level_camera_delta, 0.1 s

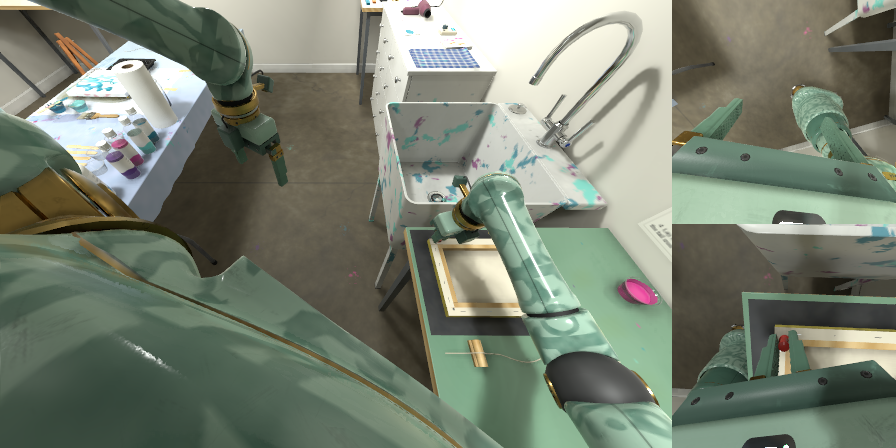R 275 512 295, -4 99 17, 97 -1 25, 15. L -160 335 364, 0 100 0, 82 0 -57, 110. Base. Head 35 57. Camera 561, 0 84 55, 100 0 0

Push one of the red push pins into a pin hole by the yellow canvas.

R499507499500500500485 L500500500 B500500500
